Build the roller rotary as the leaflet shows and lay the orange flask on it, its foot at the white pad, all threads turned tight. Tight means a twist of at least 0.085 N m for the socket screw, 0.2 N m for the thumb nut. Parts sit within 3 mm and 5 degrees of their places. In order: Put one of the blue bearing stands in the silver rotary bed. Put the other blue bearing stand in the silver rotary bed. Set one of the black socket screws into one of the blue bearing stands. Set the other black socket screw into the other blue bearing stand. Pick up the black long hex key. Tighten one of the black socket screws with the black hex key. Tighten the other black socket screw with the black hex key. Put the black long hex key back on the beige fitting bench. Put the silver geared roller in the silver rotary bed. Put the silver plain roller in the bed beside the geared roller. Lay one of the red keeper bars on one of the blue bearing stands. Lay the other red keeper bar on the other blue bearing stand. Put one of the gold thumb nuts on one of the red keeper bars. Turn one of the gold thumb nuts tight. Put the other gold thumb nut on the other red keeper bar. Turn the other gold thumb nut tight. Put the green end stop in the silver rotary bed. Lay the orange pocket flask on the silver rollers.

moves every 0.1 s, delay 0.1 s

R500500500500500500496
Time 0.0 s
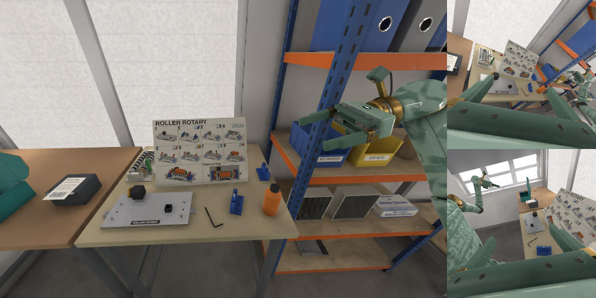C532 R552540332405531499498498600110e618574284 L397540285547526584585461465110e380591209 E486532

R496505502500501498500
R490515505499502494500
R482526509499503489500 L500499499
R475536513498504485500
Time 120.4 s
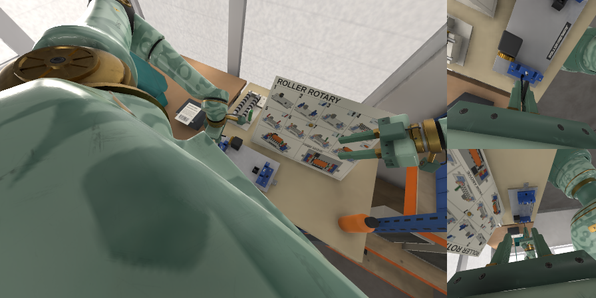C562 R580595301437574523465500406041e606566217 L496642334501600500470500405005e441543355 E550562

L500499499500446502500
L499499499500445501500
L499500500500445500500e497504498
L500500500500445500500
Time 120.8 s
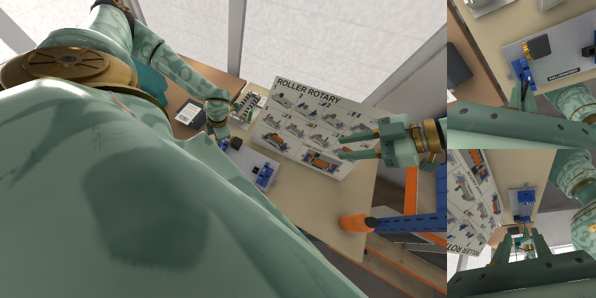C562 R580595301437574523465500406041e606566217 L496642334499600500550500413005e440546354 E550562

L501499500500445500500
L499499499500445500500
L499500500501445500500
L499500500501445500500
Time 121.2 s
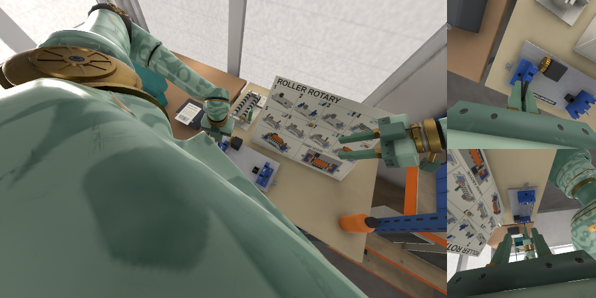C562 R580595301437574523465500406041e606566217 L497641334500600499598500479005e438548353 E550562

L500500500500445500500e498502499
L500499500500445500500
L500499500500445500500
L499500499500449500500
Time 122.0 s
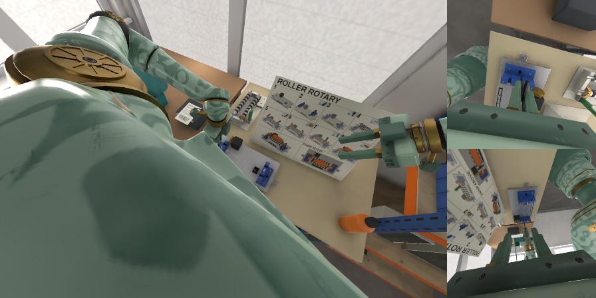C562 R580595301437574523465500406041e606566217 L497641334500600500552500585005e436551352 E550562

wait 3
L499500499500498500500
L498502499500496500500
L498503499500496500500
L499502499500496499500
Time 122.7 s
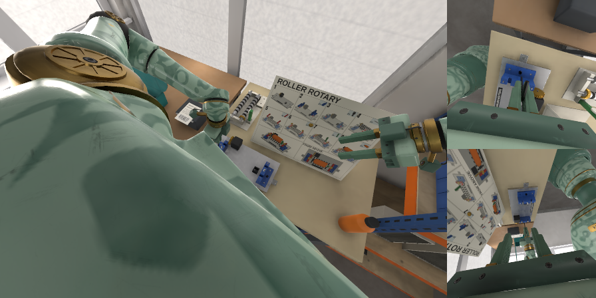C562 R580595301437574523465500406041e606566217 L496642334500600499550500587005e435551352 E550562

L499502499500495499500
L499503499500495500500
L499503500500496500500
L499503500501496500500
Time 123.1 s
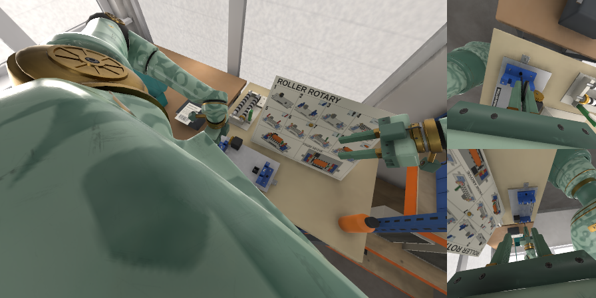C562 R580595301437574523465500406041e606566217 L496643333501600499543500590005e435551351 E550562

L499503499
L499504499500498500500
L499505499
L499506500
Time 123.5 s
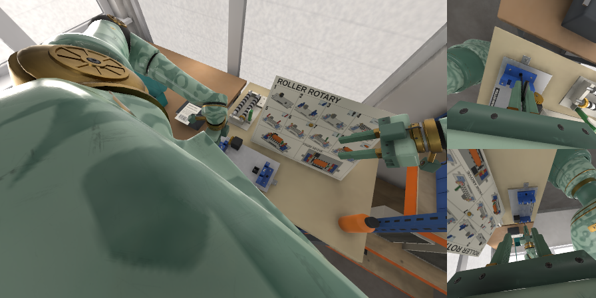C562 R580595301437574523465500406041e606566217 L496645333501600500539499592005e435552351 E550562

L499506500
L500505500
L500500500
hold
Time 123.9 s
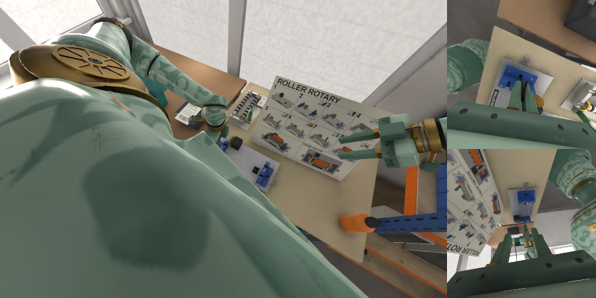C562 R580595301437574523465500406041e606566217 L496647334501600500539500592005e436553352 E550562

hold
hold
hold
hold
hold
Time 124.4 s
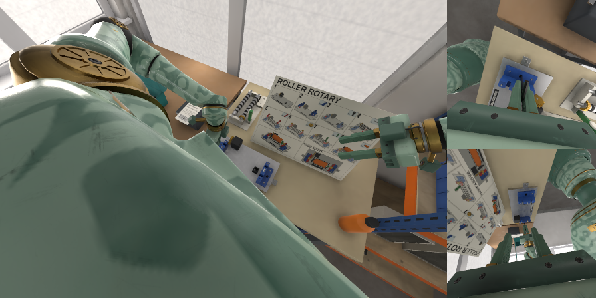C562 R580595301437574523465500406041e606566217 L495647333501600500539500592005e436553351 E550562

L501501499
L500501500
L499501500
L499501499
L499501498500500501500
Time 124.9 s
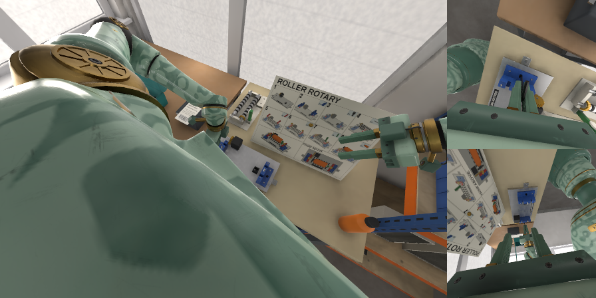C562 R580595301437574523465500406041e606566217 L495647333501600500539500592005e436553351 E550562

hold
L500501497
L501501498
L502501499
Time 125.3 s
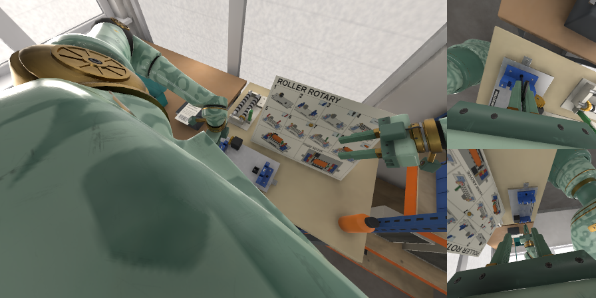C562 R580595301437574523465500406041e606566217 L496647333500600500539500592005e436554351 E550562

L502501501
L502501502
L500501502
L499501502
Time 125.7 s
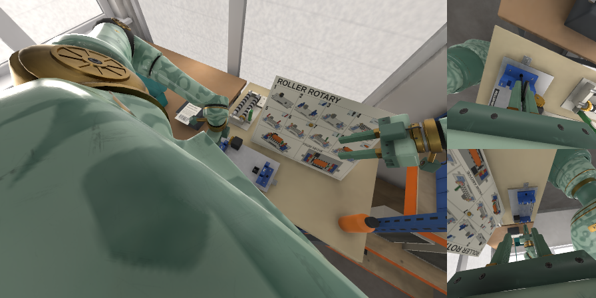C562 R580595301437574523465500406041e606566217 L496647333500600500539500592005e437554352 E550562

L498501501
L498501500
hold
L499502499
hold
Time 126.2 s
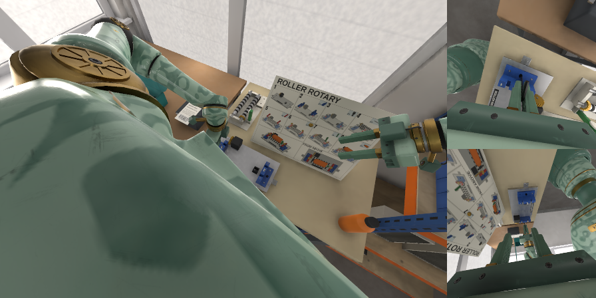C562 R580595301437574523465500406041e606566217 L496647333501600500539500592005e436553351 E550562

hold
L499502499499524500500
L499502499499549500500
L499502499500558500500
L499502499500559500500e507495504
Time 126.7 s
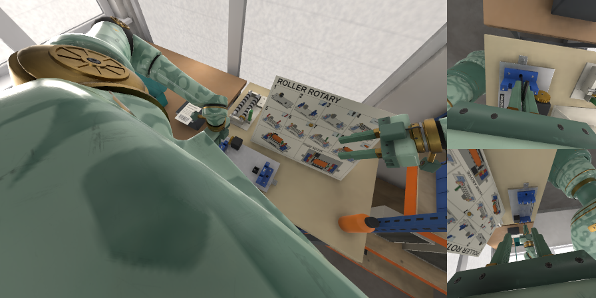C562 R580595301437574523465500406041e606566217 L496647333501600499576500565005e437553352 E550562

L499502500500559501500
L499502500500559501500
L499502501500559500500
L499502501500555499500
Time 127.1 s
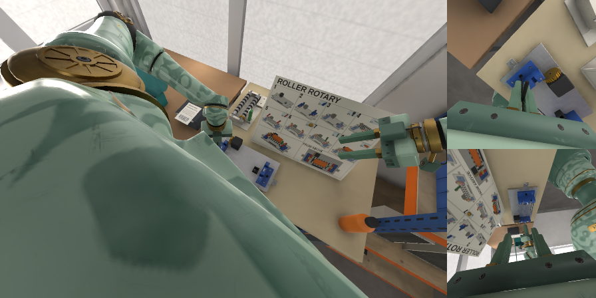C562 R580595301437574523465500406041e606566217 L496647333499600499600501492005e439551353 E550562

L499502501501534499500e505496502
L499502501501512500500
hold
L500502501
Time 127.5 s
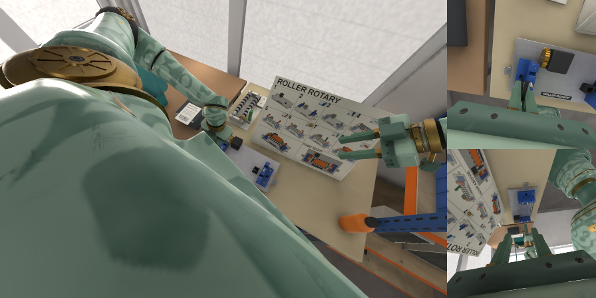C562 R580595301437574523465500406041e606566217 L495647333500600499582500443005e440549354 E550562

L500502501500504500500
L500502501500524500500
L500502501500545500500
L500502501501554500500
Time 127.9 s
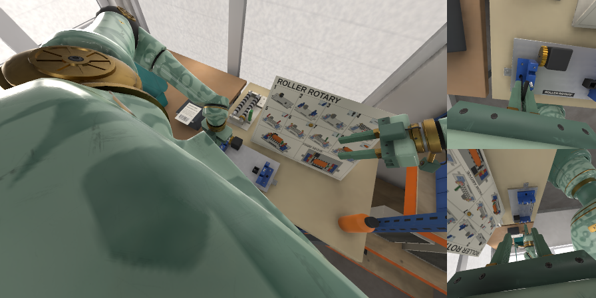C562 R580595301437574523465500406041e606566217 L496647333499600499566500425005e442549355 E550562

L500502501500556499500e508493504
L500502501500556499500
L501502501500556500500e505498502
L501502501501556500500
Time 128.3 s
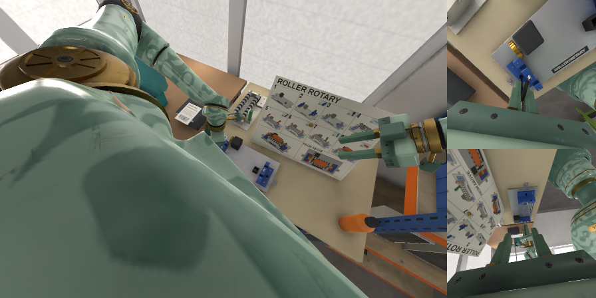C562 R580595301437574523465500406041e606566217 L495647333499600500488500401005e444546356 E550562

L501502501500556499500e501501500
L502501501500557499500e498503499
L502501501500557499500
L502501501500556499500e500500500
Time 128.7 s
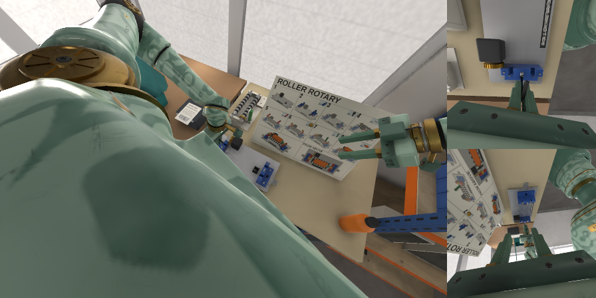C562 R580595301437574523465500406041e606566217 L495647333498600501424499435005e444546356 E550562

L502501501500552499500
L502497501500530499500e495502498
L502493501500503499500
L500495500500475499500
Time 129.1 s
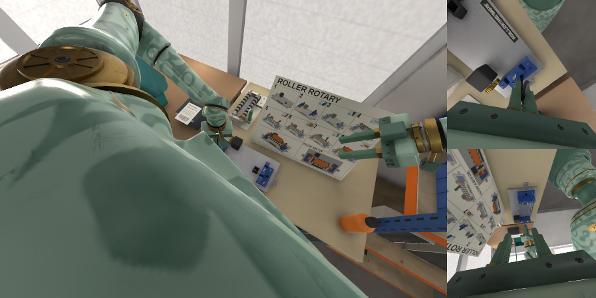C562 R580595301437574523465500406041e606566217 L496646333499600501400499496005e443546355 E550562

L499498500500454500500
L499499500500446500500
L500500500501445500500
L499500500501444500500
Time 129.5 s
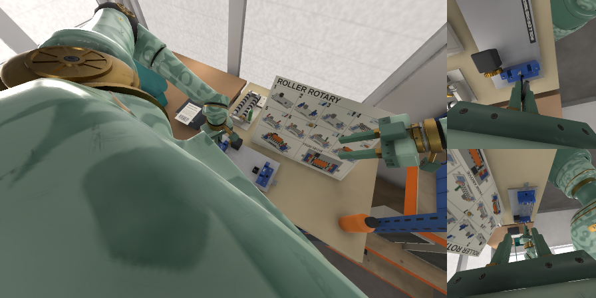C562 R580595301437574523465500406041e606566217 L496645333499600500418500443005e440548354 E550562

L499500500500444500500e497501499
L499500499500444500500
L500499500501444500500
L499499500501444500500
